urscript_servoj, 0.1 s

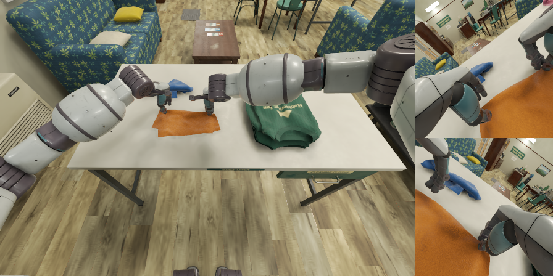R joints 109 29 -112 97 42 -56 85, 778 -9 827, 0 1 -100, 100 9 0, 0, tips 22 46 154, 30 64 155, 6 60 155. L joints 67 44 -51 102 36 -69 40, 776 200 857, 1 0 -100, -99 12 -1, 36, tips 21 -30 154, 30 -86 155, 6 -87 155. Torso joints 473. Base. Head 0 55. Camera 192 0 1423, 57 0 -82, 0 -100 0
servoj([1.9061, 0.4977, -1.9550, 1.6855, 0.7340, -0.9798, 1.4905]) # right
rq_move(255) # right
set_thumb([0.022, 0.046, 0.154]) # right
set_index([0.030, 0.064, 0.155]) # right
set_middle([0.006, 0.060, 0.155]) # right
servoj([1.1750, 0.7689, -0.8931, 1.7882, 0.6331, -1.2064, 0.7033]) # left
rq_move(178) # left
set_thumb([0.021, -0.030, 0.154]) # left
set_index([0.030, -0.086, 0.155]) # left
set_middle([0.006, -0.087, 0.155]) # left
set_torso([0.473])
set_base([0.000, 0.000, 0.0000])
set_head([-0.0008, 0.9606])

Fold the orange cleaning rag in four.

set_thumb([0.023, 0.067, 0.147]) # right
set_index([0.029, 0.049, 0.150]) # right
set_middle([0.007, 0.055, 0.152]) # right
servoj([1.1430, 0.7860, -0.8858, 1.8529, 0.5914, -1.2344, 0.7640]) # left
rq_move(179) # left
set_middle([0.006, -0.086, 0.155]) # left
set_base([0.000, 0.000, 0.0001])
set_head([-0.0007, 0.9587])
